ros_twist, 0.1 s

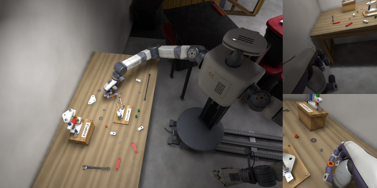R 621 -445 62, 15 35 -93, 96 -27 5, 4, tips 18 32 107, 18 59 108, 7 44 66, -10 40 58, -21 40 53. L 430 338 139, -11 -33 -94, -92 39 -3, 16, tips 18 -26 107, 17 -68 108, 6 -44 74, -10 -40 66, -21 -39 59. Base. Camera 833 285 1157, -30 -47 -83, -81 59 -4

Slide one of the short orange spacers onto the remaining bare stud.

right_twist: {linear: {x: -0.014, y: 0.104, z: 0.185}, angular: {x: 0.00, y: 0.00, z: 0.00}}
right_gripper: {position: 0.000}
right_thumb: {thumb_x: 0.000, thumb_y: 0.000, thumb_z: 0.000}
right_index: {index_x: 0.000, index_y: 0.000, index_z: 0.000}
right_middle: {middle_x: 0.000, middle_y: 0.000, middle_z: -0.014}
right_ring: {ring_x: 0.001, ring_y: 0.010, ring_z: -0.018}
right_little: {little_x: 0.000, little_y: 0.000, little_z: 0.000}
left_twist: {linear: {x: 0.000, y: 0.000, z: 0.000}, angular: {x: 0.00, y: 0.00, z: 0.00}}
left_gripper: {position: 0.015}
left_thumb: {thumb_x: 0.000, thumb_y: 0.000, thumb_z: 0.000}
left_index: {index_x: 0.000, index_y: 0.000, index_z: 0.000}
left_middle: {middle_x: 0.000, middle_y: 0.000, middle_z: 0.000}
left_ring: {ring_x: 0.000, ring_y: 0.000, ring_z: 0.000}
left_little: {little_x: 0.000, little_y: 0.000, little_z: 0.000}
cmd_vel: {linear: {x: 0.000, y: 0.000}, angular: {z: 0.00}}
